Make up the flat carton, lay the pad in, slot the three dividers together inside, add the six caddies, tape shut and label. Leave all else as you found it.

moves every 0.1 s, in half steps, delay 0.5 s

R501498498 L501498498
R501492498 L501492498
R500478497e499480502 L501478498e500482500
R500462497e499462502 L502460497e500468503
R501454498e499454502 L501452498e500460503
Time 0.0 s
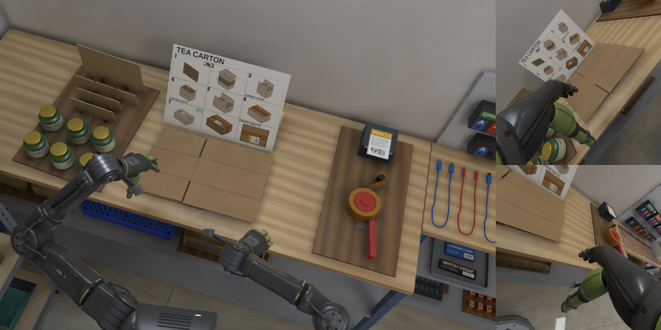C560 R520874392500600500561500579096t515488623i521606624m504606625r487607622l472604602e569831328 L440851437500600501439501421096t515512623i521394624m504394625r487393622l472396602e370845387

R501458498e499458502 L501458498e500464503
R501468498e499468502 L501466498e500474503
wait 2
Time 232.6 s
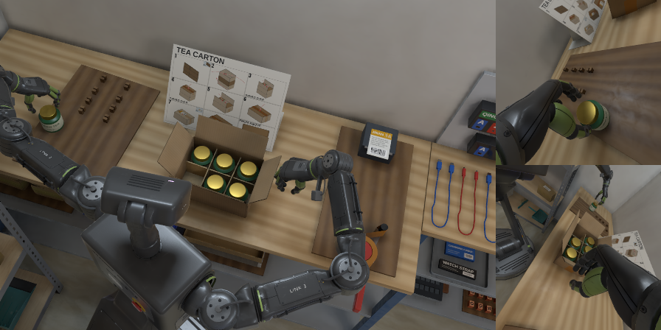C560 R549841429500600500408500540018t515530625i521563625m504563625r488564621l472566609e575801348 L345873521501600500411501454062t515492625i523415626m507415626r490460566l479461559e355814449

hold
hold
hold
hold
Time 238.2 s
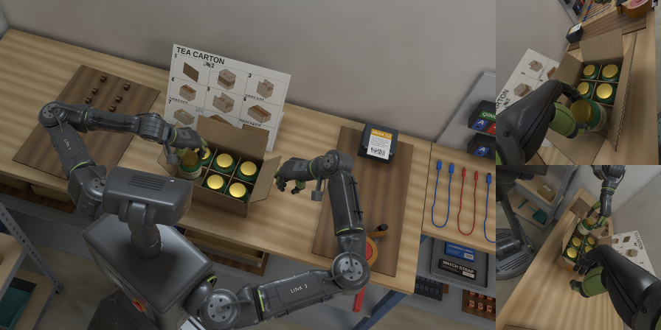C560 R549841429500600500408500540018t515530625i521563625m504563625r488564621l472566609e575801348 L474855462500600500409500459048t516486625i524424626m507422626r490457556l478458551e378820469

L500564497
L500558497
L500540497
L500522497
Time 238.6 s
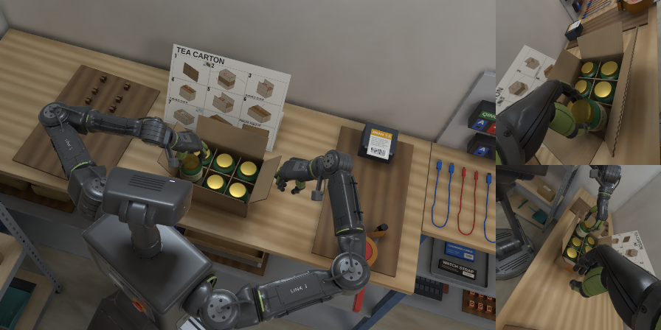C560 R549841429500600500408500540018t515530625i521563625m504563625r488564621l472566609e575801348 L474861462500600500409500458048t516486625i524424626m507422626r490457556l478458551e378821469

L500508497
hold
hold
R514494483500508503500t500495500i500505500m500505501r500505500l501505500 L500492497t501486498i499507499m500507498
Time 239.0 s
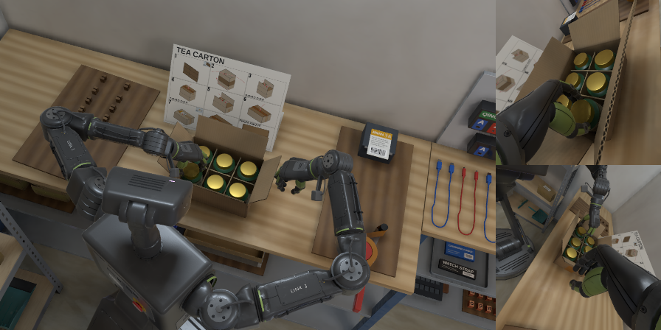C560 R549841429500600500408500540018t515530625i521563625m504563625r488564621l472566609e575801348 L474875462500600499409500458048t516486625i524424626m507422626r490457556l478458551e377826468

R529490467502516507500t500483500i500517500m500517501r500517500l500515500 L500484497t500495500i500502500m500503500
R545484449504524511500t500472500i500524501m500524501r500524501l500525499 L500460497t500501500i500499500m500499500
R557482438505530514500t501467500i500535500m500529501r500533500l499526496e513508416 L501436496t500503500i500497500m500497500
R560480433506532515500t501474499i500528499m500522501r500525501l501519494e508506409 L501416496t500505500i500495500m500495500
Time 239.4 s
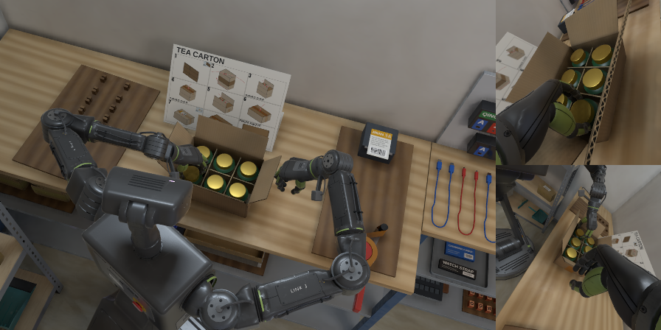C560 R549841429500600500408500540018t515530625i521563625m504563625r488564621l472566609e575801348 L474879462500600500409500458048t516486625i524424626m507422626r490457556l478458551e377827468

R560480433505532517500t500483497m500520498r500518499l500514493e503508416 L503404500500502500500t500506500i500492500m500493500r500500503l501502503
R561482436505532517500i500506498m500511498l500510495e497512419 L515402504498512496500t500504500r500501504l500501503
R561480436503534515500e492508420 L529408508497524490500t500501500r500502507l500501504
R559482434503534515500 L547430511495534486500r500501504l500501502
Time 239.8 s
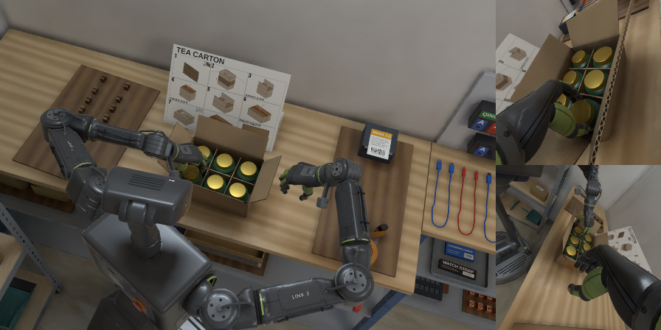C560 R555840423495600502413495550047t515516625i521578626m504578626r488579622l472581610e577803339 L474875462500600500409500458050t515487625i524423626m507421626r490457556l478458551e377826468

R559480434505532514500 L560452514495544483500r500500504l501503504
R559482434505532514500 L564466515494548482500r500500502l501502503
R559480434503532515500 L564468515493548479500r500500502l501501503
R556480435505532517500 L563468517493548479500r500500502
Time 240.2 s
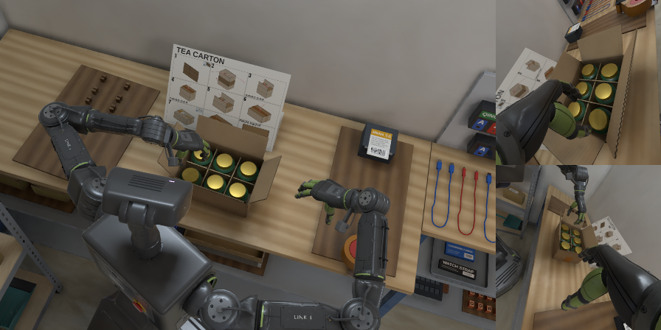C560 R566836411486599507427485567096t515490624i521604624m504603626r488605622l473599605e578804320 L475858462501600500409501459060t515492625i524417626m507416626r490458557l478459552e379820470

R556480435506532515500 L563468517495548481500r500500502
R559482434505532514500 L563468517495548481500l500499501
R557482433503532515500 L563470517495548481500r500501501
R556480435503532515500 L565470518495548481500e599510509
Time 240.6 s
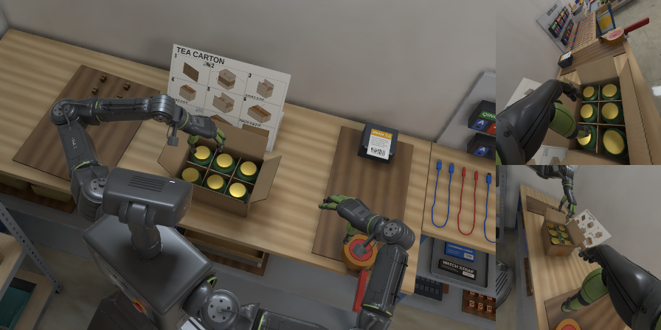C560 R581832395477596516451474583096t515488623i521606624m504606625r488607622l472605602e575807304 L488844465512599494401511490062t515492625i524415626m507414626r490459563l478462557e387822473

R554480438503532515500 L562470518495546481500e606502504
R545484449504526511500 L552474515495540483500e595496498
R531488461504520508500 L540480511497530488500e576488496
R513492480 L521488506499516492500e544494496
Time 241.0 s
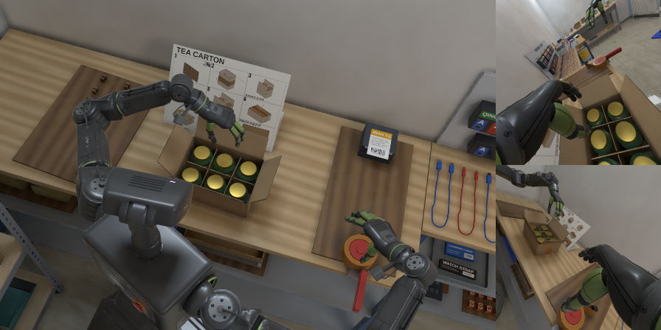C560 R592828383471592525473467590096t515488623i521606624m504606625r488607622l472605602e570809292 L501838468521597484405524520062t515492625i524415626m507414626r490459565l479461559e403827478

L503494502
R496496502500500500500
R496496502
hold
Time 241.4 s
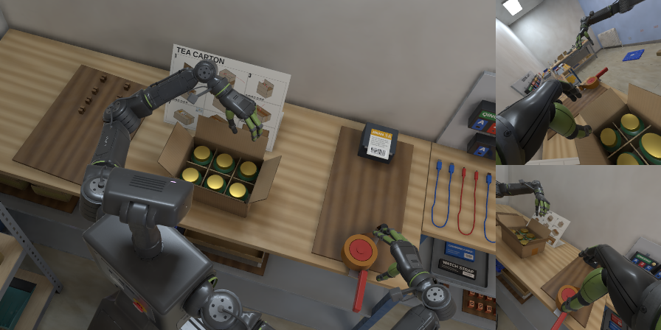C560 R606825369468587536501462593096t515488623i521606624m504606625r488607622l472605602e566810285 L517831472526592470424539552062t515492625i524415626m507414626r490460566l478461559e424828479

hold
R494498501 L497500500
R493496502
L494500501
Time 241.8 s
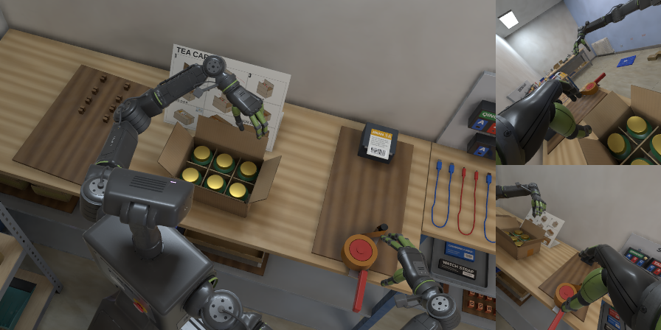C560 R608824367468586538506461592096t515488623i521606624m504606625r488607622l472605602e566810284 L520830473528591468429542557062t515492625i524415626m507414626r490460566l478461559e430827478

hold
hold
hold
hold
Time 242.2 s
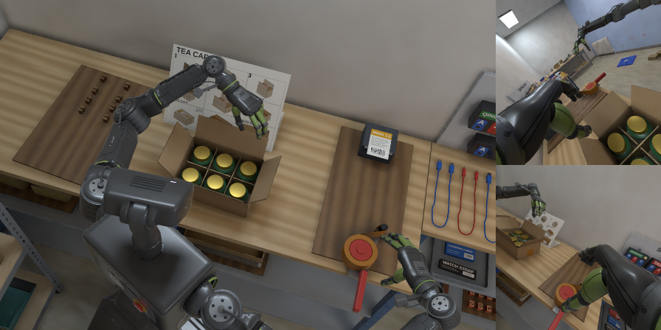C560 R608824367467586538506461592096t515488623i521606624m504606625r488607622l472605602e566810284 L520830473528591468429542557062t515492625i524415626m507414626r490460566l478461559e430827478

B498502507
B495505519
R494496501498500499500 B491508534
B488511547
B485513558
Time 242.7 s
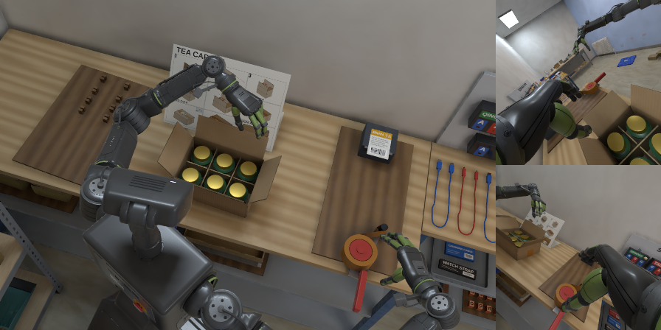C560 R607824367468586538506461592096t515488623i521606624m504606625r488607622l472605602e566810284 L520830473528591468429542557062t515492625i524415626m507414626r490460566l478461559e429827478

B483515566
B481516571
B481517573
R497498498 B481517572
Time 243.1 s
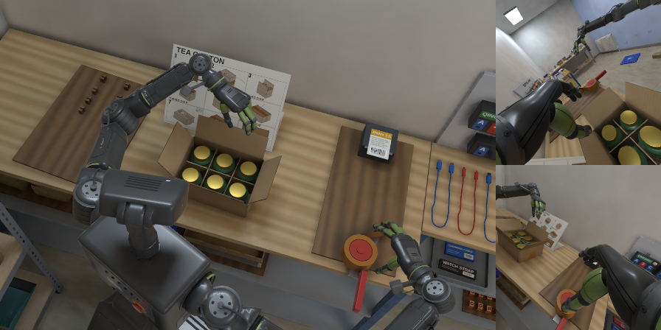C560 R603824378465587536500462592096t515488623i521606624m504606625r488607622l472605602e567810290 L508830477529591470425541552062t515492625i524415626m507414626r490460566l478461559e420827477

B483515567
B485513559
B487511549
B490509537
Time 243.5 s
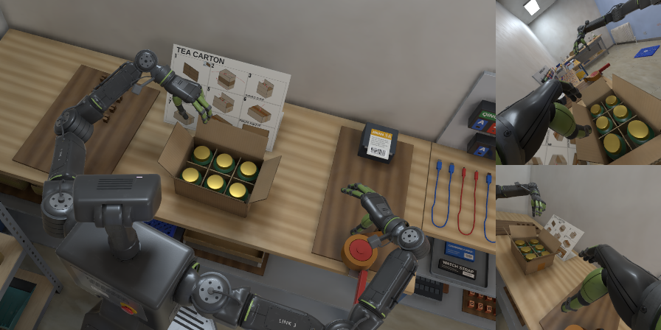C560 R586824406459587528481462590096t515488623i521606624m504606625r488607622l472605602e568810311 L472830485535591477416542535062t515492625i524415626m507414626r490460566l478461559e388827467

B494506523
hold
hold
hold
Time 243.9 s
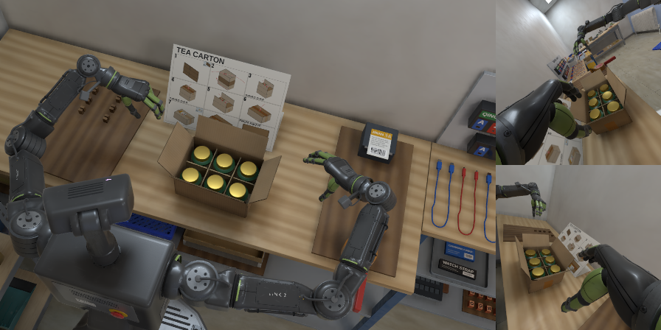C560 R563824429454587519464462585096t515488623i521606624m504606625r488607622l472605602e565810335 L437830485539591484411542518062t515492625i524415626m507414626r490460566l478461559e357827450

hold
hold
hold
hold
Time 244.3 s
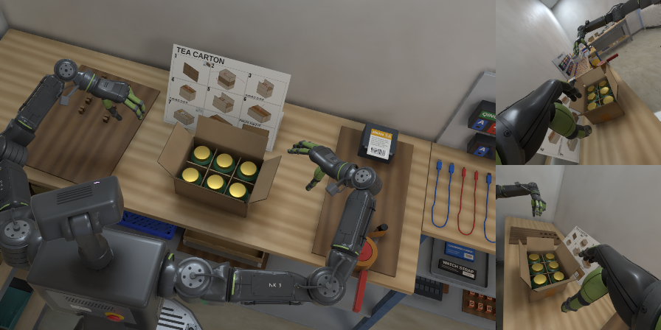C560 R556824435453587517459462583096t515488623i521606624m504606625r488607622l472605602e562810343 L427830483540591486410542513062t515492625i524415626m507414626r490460566l478461559e347827442

hold
hold
hold
hold
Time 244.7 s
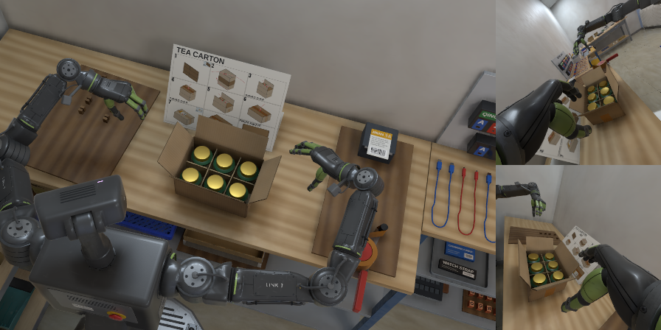C560 R557824435453587517459462583096t515488623i521606624m504606625r488607622l472605602e562810343 L428830483540591486410542513062t515492625i524415626m507414626r490460566l478461559e347827443

hold
R497502498e500506503 L497504498e502506501
R497516498e500520503 L497518498e502520501
R497532498e500536503 L497532498e502534501
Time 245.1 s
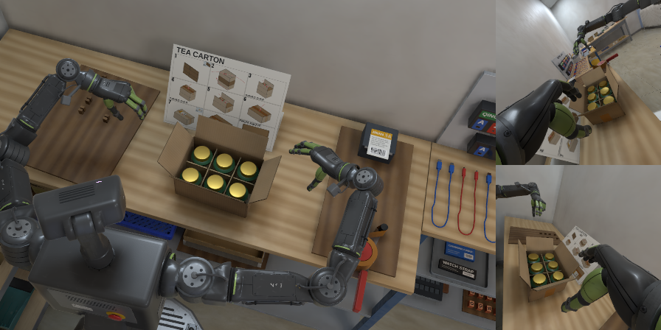C560 R557824435453587517459462583096t515488623i521606624m504606625r488607622l472605602e562810343 L428830483540591486410542513062t515492625i524415626m507414626r490460566l478461559e347827443

R498542499e500544503 L497544498e503546500
R498552499e500544500 L498552499e501550498
R496548499e500542500 L498548499e501546498
R496538499e500540500 L496540499e502540501
R497536498e500540503 L497536498e502538501
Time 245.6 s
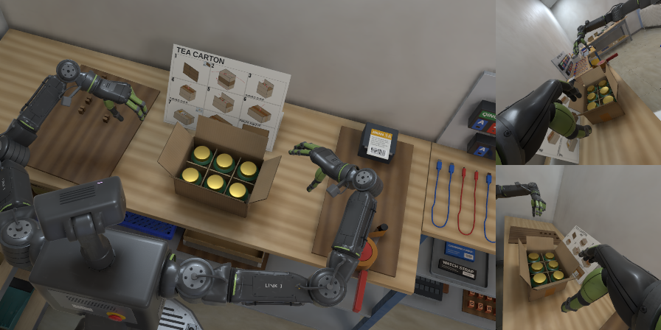C560 R557826435453587517459462583096t515488623i521606624m504606625r488607622l472605602e562812343 L428832483540591486410542513062t515492625i524415626m507414626r490460566l478461559e347829443

R498534499e500540503 L498536499e502538501
R498538499e500540503 L498538499e502540501
R497540498e499542502 L498540499e502542501
R497540498e500544500 L497542498e502544501
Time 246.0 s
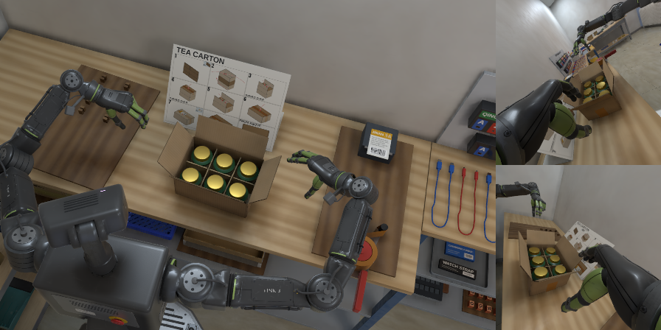C560 R557836435453587517459462583096t515488623i521606624m504606625r488607622l472605602e562821342 L428842483540591486410541513062t515492625i524415626m507414626r490460566l478461559e347839442

R497536498e500544503 L497538498e502542501
R498528499e501542506 L497528498e503536502
R497514500e499526504 L498514499e503520502
hold
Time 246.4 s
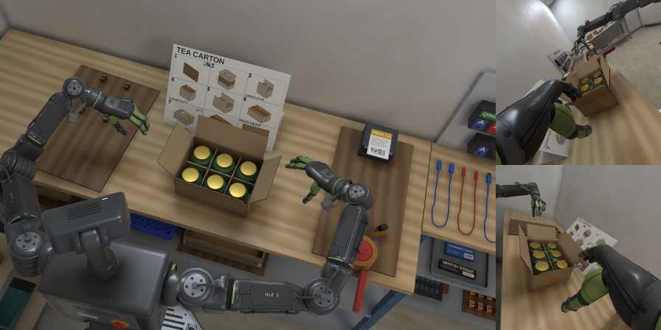C560 R557845435453587517459462583096t515488623i521606624m504606625r488607622l472605602e562830342 L428851483540591486410542513062t515492625i524415626m507414626r490460566l478461559e347848442

hold
hold
hold
hold
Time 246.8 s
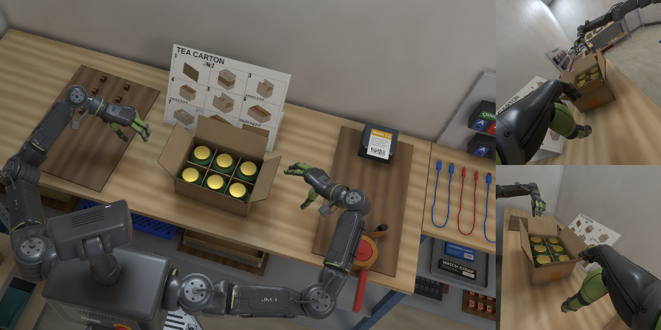C560 R557854435453587517459462583096t515488623i521606624m504606625r488607622l472605602e562839343 L428860483540591486410542513062t515492625i524415626m507414626r490460566l478461559e347857443

hold
Lt500504500i500494499m499498499
L496498499t499518498i499479495m499487497r500499511l501501504
Lt500534491i498469490m499473493r497479540l500497526
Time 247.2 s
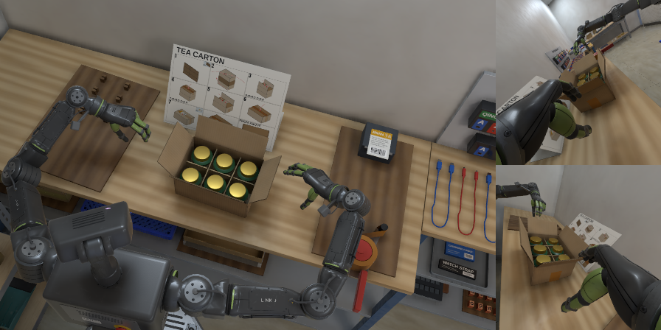C560 R557854435453587517459462583096t515488623i521606624m504606625r488607622l472605602e562840343 L428860483540591486410542513062t515492625i524415626m507414626r490460566l478461559e347857443

Lt500537485i497463483m498464487r497437547l495465545
Lt501528484m498468485r495412525l490424529
Lt498513489r499429501l489419500
Lt500505495i500495496r502465489l495450483
Lt500502497r502489494l501484487
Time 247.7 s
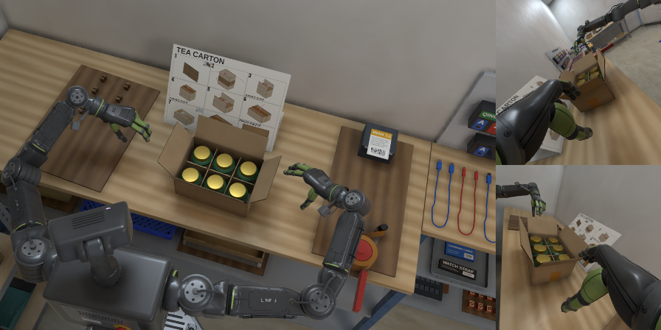C560 R557854435453587517459462583096t515488623i521606624m504606625r488607622l472605602e562840343 L428860483540591486410542513082t515502624i524402623m506407624r490460572l479461562e347857443

Lr501496497l501493492
hold
hold
hold
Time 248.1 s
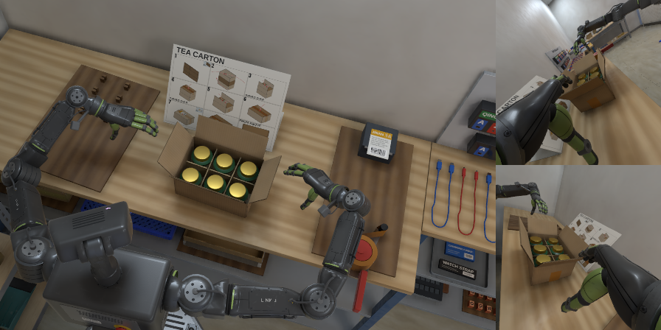C560 R557854435453587517459462583096t515488623i521606624m504606625r488607622l472605602e562840343 L428860483540591486410542513096t515535608i521371608m504371609r486375608l469386595e347857443

hold
hold
hold
hold
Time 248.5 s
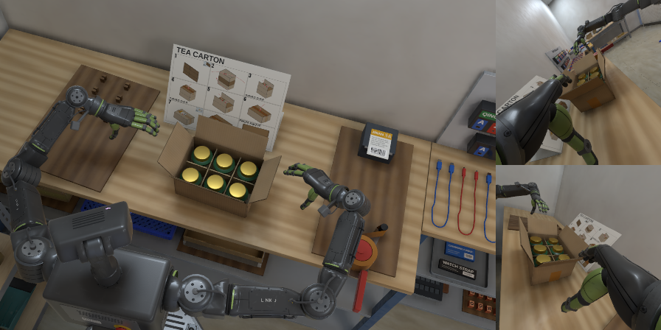C560 R557854435453587517459462583096t515488623i521606624m504606625r488607622l472605602e562840343 L428860483540591486410542513096t515537606i521370607m504370608r487369604l469375583e347857443

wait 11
R491524498 L505522497
R482552501500502500500 L515548494
R471570505498502499500 L527566491
R460566509499502494500 L537564488502502504500
R445522515497502488500 L546524483503502510500
R431476523493500479500 L557476476506500515500
R422458528489500471500 L565458472510500520500
R417468529487500465500 L571466472510500526500m500499500e554446525
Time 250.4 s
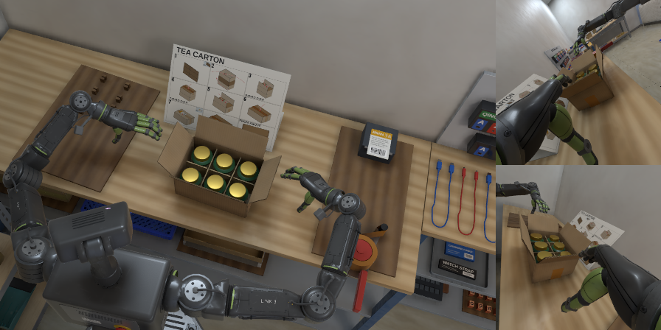C560 R554862436453587517460462583096t515488623i521606624m504606625r488607622l472605602e562841341 L430867483540591486410542513096t515537606i521370607m504370608r487369604l469375583e347860442

R417490529486500463500 L573486471511500529500
R419510528488500467500 L573504471512500527500
R433528524491500473500i501503499e496486550 L561524474511500524500
R448538518492500478500e495486542 L546534480508500522500
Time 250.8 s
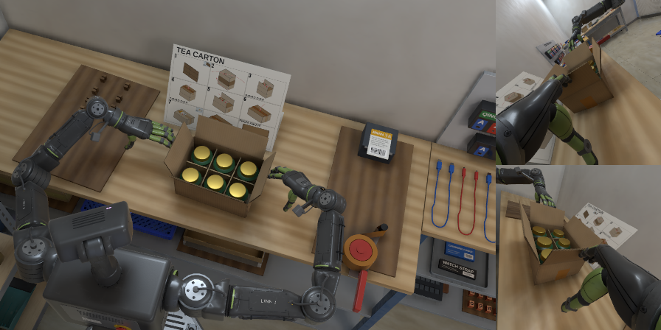C560 R543865440464592514456470585096t515488623i521605624m504606625r488607622l472605602e562841341 L441870479532594488407533515096t515537606i521370607m504370608r487369604l469375583e353861444

R464538510492498484500i502505498 L530536485506500518500m501498499
R478528506496498489500 L516526492506500512500
R489496501500500500500i501502499 L502490497m501498499
R501460496503500510500i499499500m501502500 L496452499
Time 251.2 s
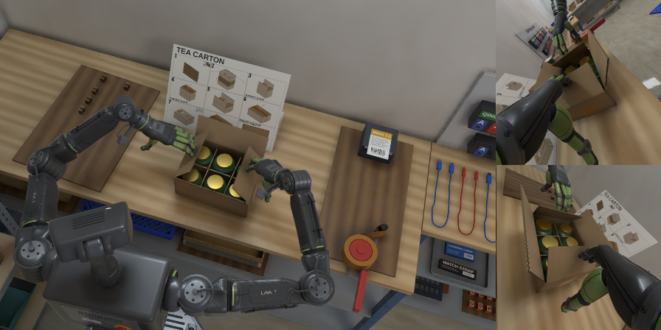C560 R527865446488599505452490587096t515488623i520603625m504606625r488607622l472605602e562839352 L457869474512599496402513517096t515537606i521371607m503371609r487369604l469375583e366851449

R522434482506500518500i499498501 L500422500502502501500
R543426468507500521500e503504477 L513412500504504501500m500498500e533440500
R561432458507500521500e503504451 L548434497508508499500
R564444451508500519500e502500446 L582468496510512497500m500500501
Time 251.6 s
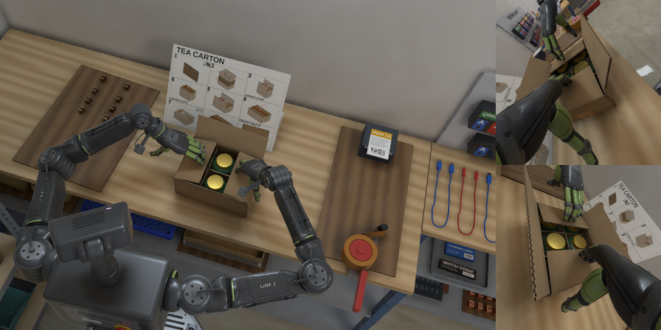C560 R521871448498600501451498587096t515488623i522607623m503605625r488607622l472605602e561837358 L462875472502600500401502517096t515537606i521370607m504370608r487369604l469375583e374850449

R539452437 L599492497512512497500m500501500
R502462426503500502500 L602496496515512497500
R462474422501502493500 L598498495514514495500m500501500e599462468
R435484424500502484500 L593502494514514495500e593456459
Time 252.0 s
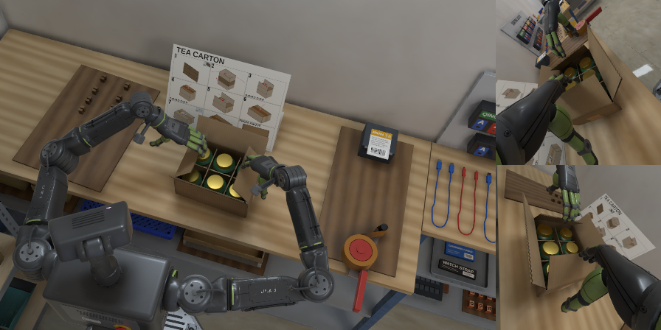C560 R527857444486599505452488587096t515488623i521606624m504606625r488607622l472605602e562838354 L464859472501600502402501519096t515537606i521370607m504368608r487369604l469375583e378841450

R424490425499502482500 L567524499511508496500e566478468
R426492426498504483500 L538550500507504498500e531502483
R426492426498504483500 L513562503e506514499
R427492430498502483500 L502562501i500501501
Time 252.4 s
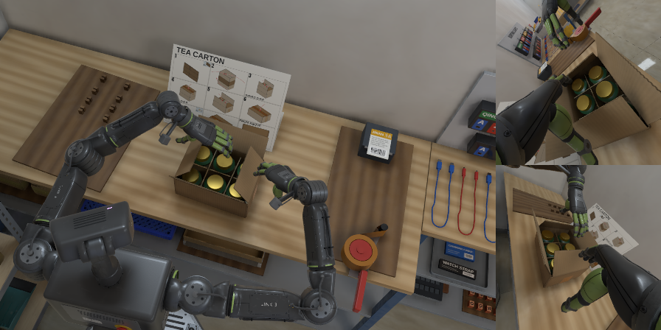C560 R533849430480597510453482587096t515488623i521606624m504606625r488607622l472605602e562838341 L487858472503599510404500528096t515537606i521370607m504369608r487369604l469375583e397835447

R439494439497502485500 L497560500500500497500
R453496453497502490500 L496558499
R473496473498500496500 L496550499t500499501i500503502
R490498490 L497542500
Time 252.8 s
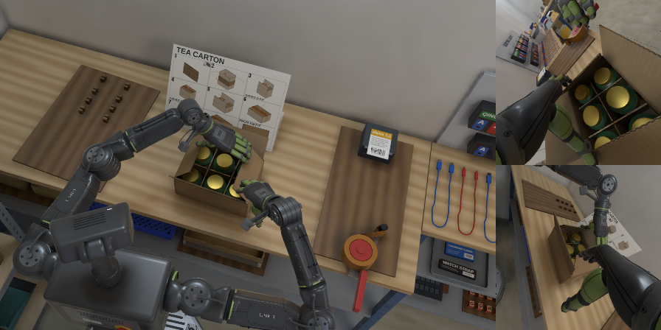C560 R518847414493599510454488588096t515488623i521606624m504606625r488607622l472605602e561840332 L500865472505599516406499534096t515537606i521369606m504369608r487369604l469375583e411830440

L497530500
L497518500m500501501
hold
Lt501499501
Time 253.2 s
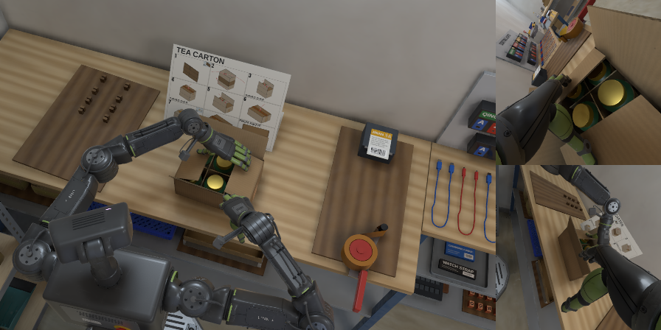C560 R507846402503600509454493589096t515488623i521606624m504606625r488607622l472605602e561840331 L500876472507598516406501534096t515537605i521369606m504369608r487369604l469375583e409836442

hold
Lt502499501
R498498503
hold
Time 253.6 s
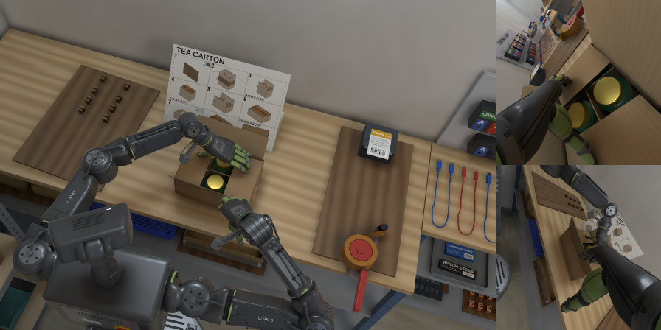C560 R506846401503600508454494589096t515488623i521606624m504606625r488607622l472605602e561840331 L500879472507598516406501534096t514537606i521370607m504369608r487369604l469375583e409838443

hold
R499498502 Li501501502
Lm501501502
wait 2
R492520514t500506501i500496501m500496500r500497500l500498501 Lt502499502i501501501
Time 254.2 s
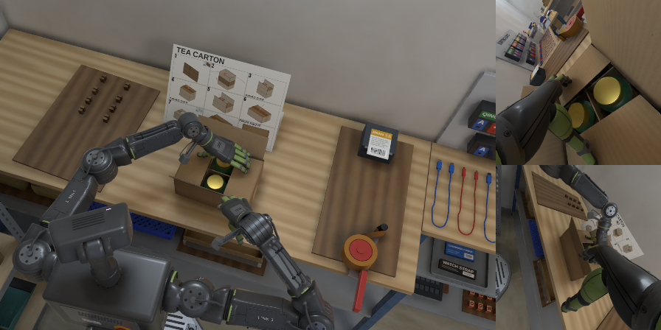C560 R506846402503600508454494589096t515488623i521606624m504606625r488607622l472605602e561840331 L500879472507598516406501534096t515537606i521370607m504369608r487369604l469375583e409839443

R483544528t500518501i500484501m500487500r500488500l500491505
R478566538t500517501 Li501501500
R477574548t500514500i500488500m500488500r500489500 Lt502499501m500502501
R493562558t500514500i500488500m500488500r500489500l501490503
R509538563501500498500t500514500i500487500m500488500r500489500l501489503 Li501501500
R521508564t500508500i500488500m500488500r500489500l500488502
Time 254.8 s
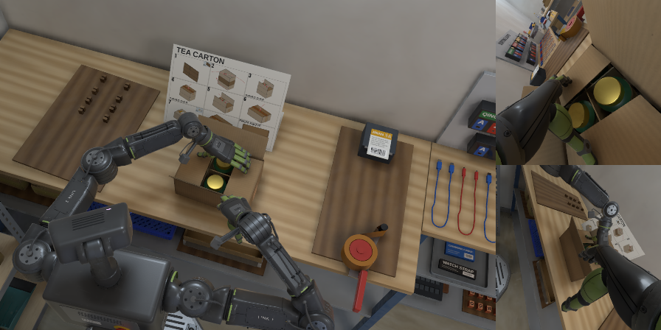C560 R505849404503600508454494589096t515491623i521603625m504604625r488605622l472603603e561840331 L500879472508598516406502534096t515537606i521370608m504369608r487369604l469375583e408839443

R523486564t500505500i500495500m500489500r500488500l499492499
R527484567500500500500i500496500m500495500r499495500e501488544
R528494568499500502500i500498500m500496500r499495500l498501499e500486538
R529508566497500500500t500502500i500497500m500499500r500497500l498500500
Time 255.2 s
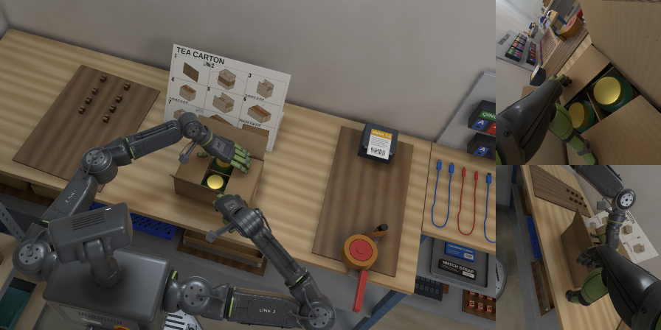C560 R503863415503600508454494589060t515511624i521584625m504588625r488589622l473590609e562839336 L500879472508598516406502534096t515536606i521370607m504369608r487369604l469375583e408839443

R529522561497500500500t501510499i500494499m500497500
R528534552497502500500t501518497i500490498m500495499 Lt502499500
R525540540496502502500t500499500i500501500m500499500r499503500
R520536526i500505501r498506501
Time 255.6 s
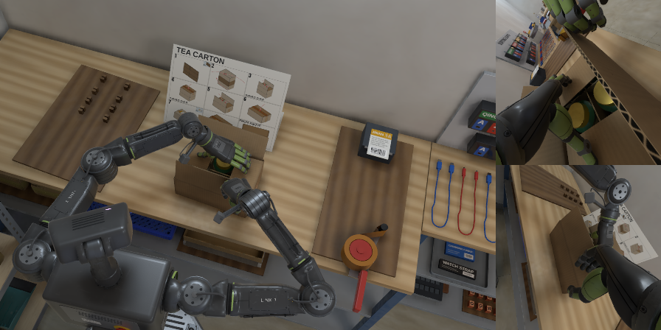C560 R508862428503600507454495588043t515518624i521575625m504576625r488578622l475577609e562838346 L500879472507598516406501534096t515536606i521371607m504369608r487369604l469375583e409839443

R510528516497500500500r498507501
R505518507t500495501m500504502
Li501500501m501502502
Rm499505502r500499500
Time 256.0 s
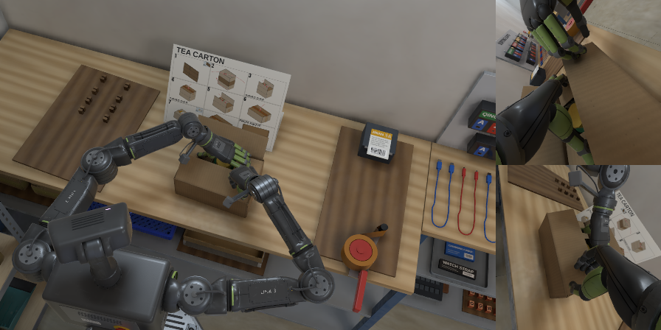C560 R514867440502600505454496589025t516530623i521568624m504572625r489570621l473577609e562837354 L500879472507598517406501534096t515536606i521370607m504369608r487369604l469375583e409839443

Ri500502500m499505502
Rm499506502 L497508500t501495505i500506506m500507506r500506505l502505506
Ri500502500 L497490500t500488510i500513510m500513510r500512510l503510511
Rm499507502 L497468500i500514511m500513510l502510511
